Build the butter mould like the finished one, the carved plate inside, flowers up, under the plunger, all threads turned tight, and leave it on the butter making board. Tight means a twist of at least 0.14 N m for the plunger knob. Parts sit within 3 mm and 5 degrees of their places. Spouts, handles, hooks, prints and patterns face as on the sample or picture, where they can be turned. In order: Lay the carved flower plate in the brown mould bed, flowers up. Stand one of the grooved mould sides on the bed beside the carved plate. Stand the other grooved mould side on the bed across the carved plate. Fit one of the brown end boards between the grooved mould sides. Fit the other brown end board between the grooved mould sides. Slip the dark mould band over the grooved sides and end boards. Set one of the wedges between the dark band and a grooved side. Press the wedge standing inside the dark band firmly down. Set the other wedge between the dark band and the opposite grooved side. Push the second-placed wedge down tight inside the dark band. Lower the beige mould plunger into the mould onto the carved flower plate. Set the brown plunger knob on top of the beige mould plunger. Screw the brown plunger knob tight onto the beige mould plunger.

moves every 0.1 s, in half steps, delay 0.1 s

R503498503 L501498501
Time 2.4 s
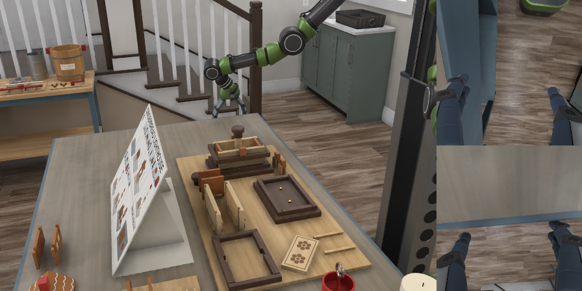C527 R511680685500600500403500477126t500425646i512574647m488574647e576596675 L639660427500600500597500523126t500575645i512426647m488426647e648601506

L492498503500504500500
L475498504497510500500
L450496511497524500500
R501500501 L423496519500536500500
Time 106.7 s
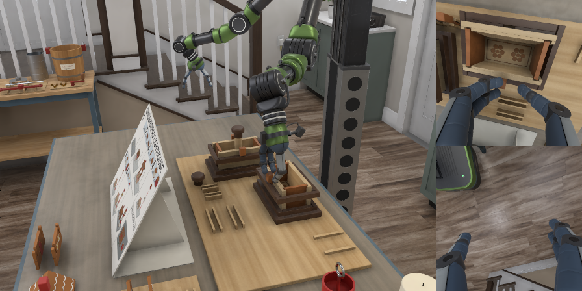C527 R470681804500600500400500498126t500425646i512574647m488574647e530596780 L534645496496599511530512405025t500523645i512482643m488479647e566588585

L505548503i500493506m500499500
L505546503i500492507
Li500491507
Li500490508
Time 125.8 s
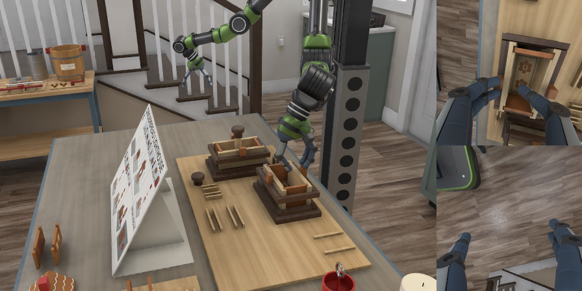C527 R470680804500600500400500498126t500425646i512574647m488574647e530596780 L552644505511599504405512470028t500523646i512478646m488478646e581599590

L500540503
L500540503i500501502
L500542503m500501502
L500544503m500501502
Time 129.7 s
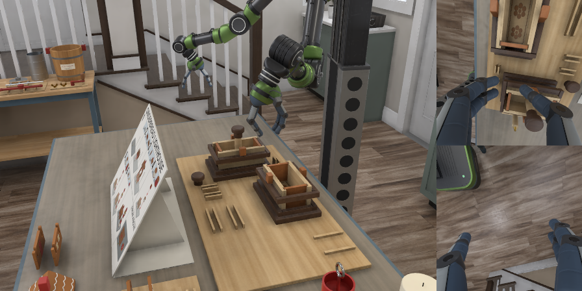C527 R470680804500600500400500498126t500425646i512574647m488574647e531596780 L535631539508600502404509473034t500526646i512475647m488475647e578612613

L442476627500504503500
L444478626501504504500
L446488622
L449498614501502504500
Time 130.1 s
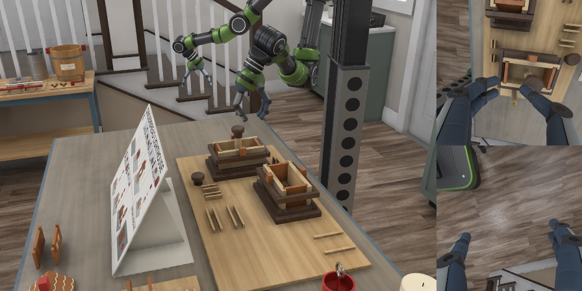C527 R470680804500600500400500498126t500425646i512574647m488574647e531596780 L525627559507600502403507475034t500526646i512475647m488475647e578616624

L456516600500502503500
L463534583500502503500
L472554563
L481568545
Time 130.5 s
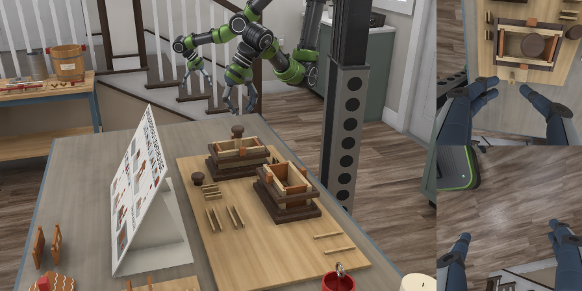C527 R470680804500600500400500498126t500425646i512574647m488574647e531596780 L517629576506600501403506476034t500526646i512475647m488475647e579619633

L489568527501502502500
L496558514
L500538506
L501520502
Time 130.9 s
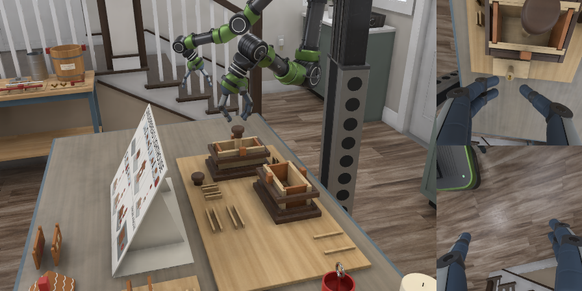C527 R470680804500600500400500498126t500425646i512574647m488574647e531596780 L514639581505600502403505477034t500526646i512475647m488475647e583620639

hold
hold
L503500500
hold
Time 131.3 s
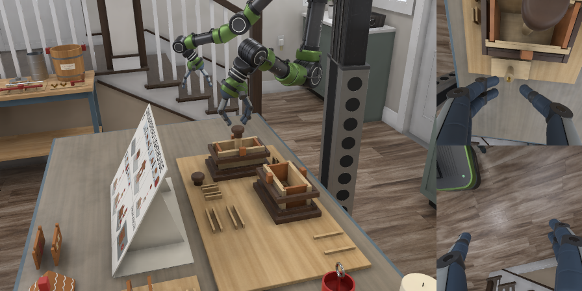C527 R470680804500600500400500498126t500425646i512574647m488574647e531596780 L514642582505600502403505477034t500526646i512475647m488475647e584621640

L503502500
L504512499498500501500
L503526497497500500500
L503538497
L503544497
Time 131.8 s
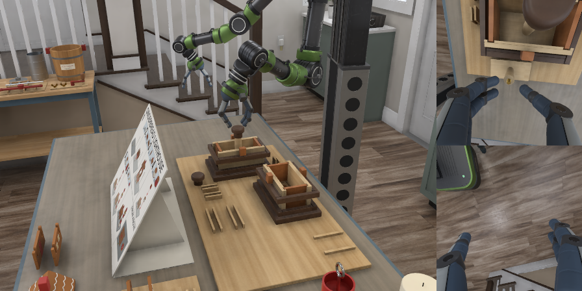C527 R470680804500600500400500498126t500425646i512574647m488574647e531596780 L514644581505600501403505477034t500526646i512475647m488475647e585621641

L503544500
L503540500
L503528500
hold
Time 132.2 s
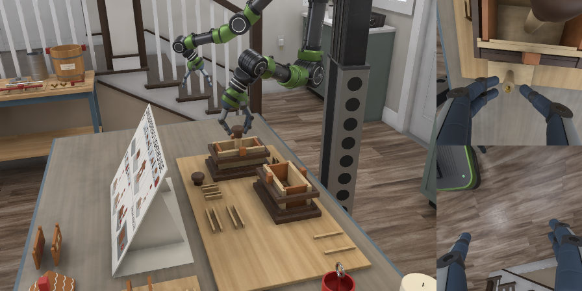C527 R470680804500600500400500498126t500425646i512574647m488574647e531596780 L514651581505600501403505477034t500526646i512475647m488475647e587621643

hold
hold
hold
L503500500t500495500i500504500m500504500
L503502500t500488500i500512500m500512500
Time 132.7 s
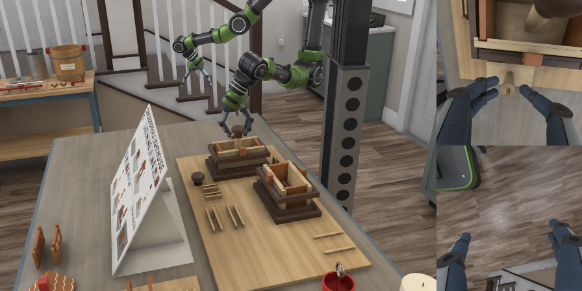C527 R470680804500600500400500498126t500425646i512574647m488574647e531596780 L514652581505600501403505477033t500526646i512475647m488475647e587621643

Lt500488500i500512500m500512500
L503502500t500495498i500504499m500504499
L503502500t500488494i500509496m500509496
Lt500485492i500512495m500511495
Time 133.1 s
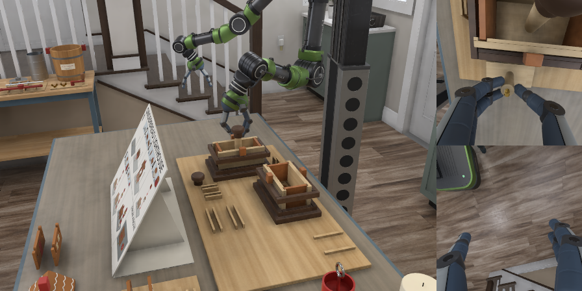C527 R470680804500600500400500498126t500425646i512574647m488574647e531596780 L514653581505600501403505477015t500516645i512484647m488484646e587621644

L500486500t500481491i500516494m500515494
L500466500t500476487i500521491m500520491
L502436499t500475486i500522490m500521491
L504410499
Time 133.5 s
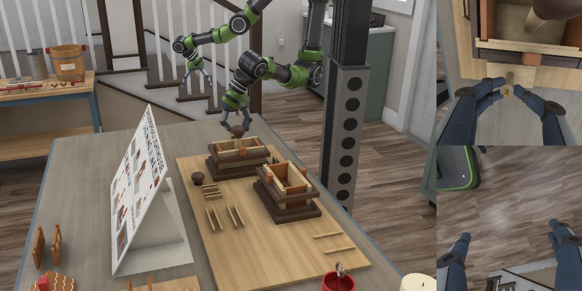C527 R470680804500600500400500498126t500425646i512574647m488574647e531596780 L514650581505600501403505477011t500513643i512485646m488486645e587621643

L505384496
L508368494500498500500i500523489
L510356487
L510354478500500500500
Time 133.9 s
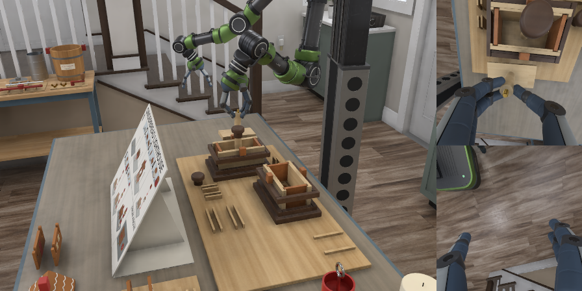C527 R470680804500600500400500498126t500425646i512574647m488574647e531596780 L515632580505600500403505477010t500513643i512485646m488486645e582620638

L513360463500506503500
L510370444497516505500
L501398418490538516500
L486426397484562524500
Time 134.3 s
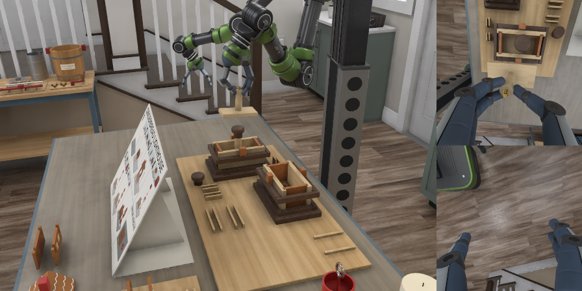C527 R470680804500600500400500498126t500425646i512574647m488574647e531596780 L516611574502600499402502481010t500513643i512485646m488486645e573616626

L474456386479582528500
L467474381475592529500
L459484380468594527500
L453490380459592526500
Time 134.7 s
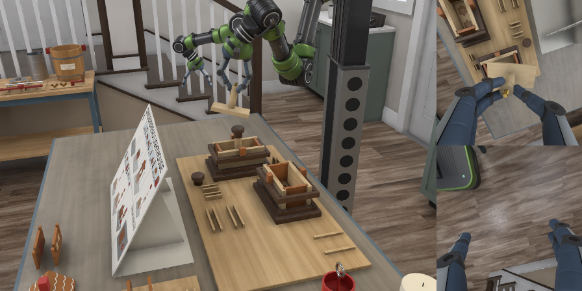C527 R470680804500600500400500498126t500425646i512574647m488574647e531596780 L511604556486599491404489525010t500513643i512485646m488486645e570610612

L448494379450588521500
L448498376442582515500
L455500376431574506500t500476488m500521490
L467502374422568495500
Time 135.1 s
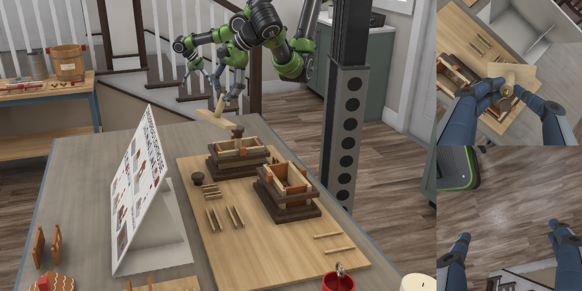C527 R470680803500600500400500498126t500425646i512574647m488574647e531596780 L502603536468592476428493569010t500513643i512485646m488486645e568603601

L483504378416562484500
L498504386414558473500
L514502396417556463500
L525500406420556455500
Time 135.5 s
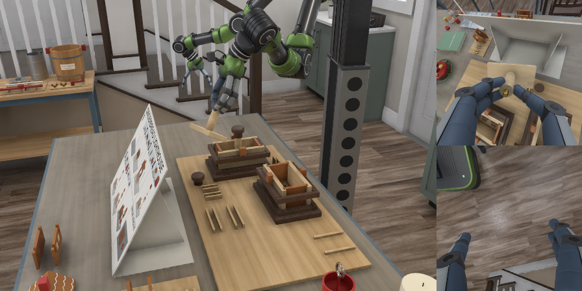C527 R470680803500600500400500498126t500425646i512574647m488574647e531596780 L499604515463578450456532584010t500513643i512485646m488486645e565597595

L535498418426558447500
L542498428431560440500
L547498442439560434500
L552500450448560429500t500477489
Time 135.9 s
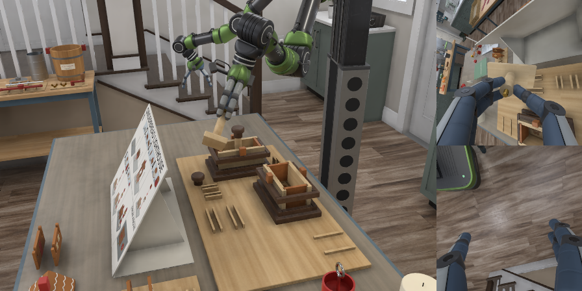C527 R470680803500600500400500498126t500425646i512574647m488574647e531596780 L504604501463565433496570571010t500513643i512485646m488486645e563595593

L557500462457560424500
L561502472466562419500
L564504483476562416500
L567504493485562414500
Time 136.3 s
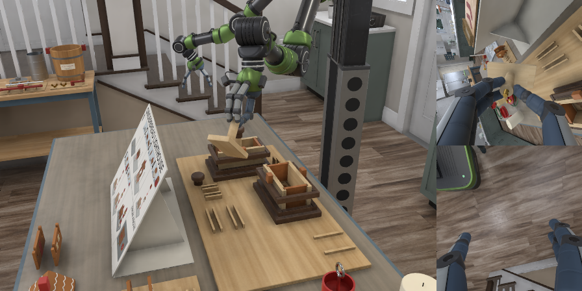C527 R470680803500600500400500498126t500425646i512574647m488574647e531596780 L512605494466563431547575546010t500513643i512485646m488486645e562594593

L569506504495560413500
L571510516503560414500
L571512529514562417500t500478489m500520490
L570516543524564420500
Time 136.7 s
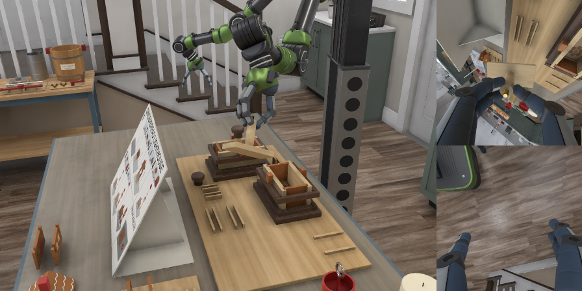C527 R470680803500600500400500498126t500425646i512574647m488574647e531596780 L523607495476575439588544520010t500513643i512485646m488486645e561594593

L568518555533568428500
L565522565541570434500
L560524565543578445500
L553528557541584455500
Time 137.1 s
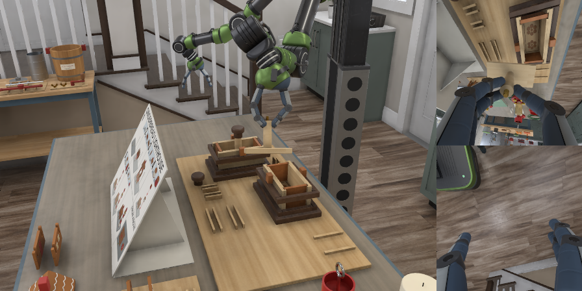C527 R470680803500600500400500498126t500425646i512574647m488574647e531596780 L533611503489591460599506488010t500513643i512485646m488486645e562596595

L549528540535592467500
L548528522530598477500
L547530502523602483500
L544532487519602489500
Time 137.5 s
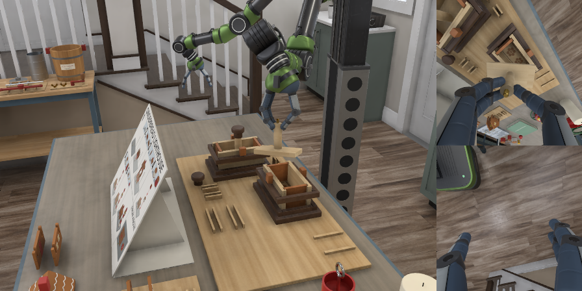C527 R470680803500600500400500498126t500425646i512574647m488574647e531596780 L541616510493598484581496441010t500513643i512485646m488486645e566600597

L539538475512598492500
L534544469507590496500
L525546477504572499500
L516542484501552502500
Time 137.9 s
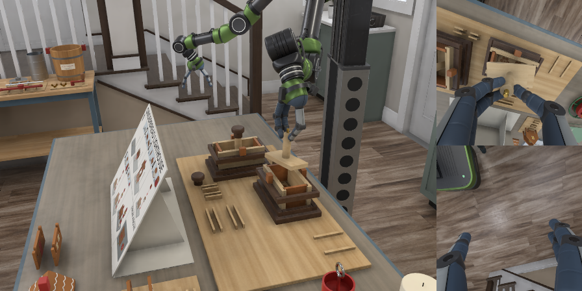C527 R470680803500600500400500498126t500425646i512574647m488574647e531596780 L547623506492600496540500408010t500513643i512485646m488486645e573602598

L508528494498530501500
hold
hold
hold
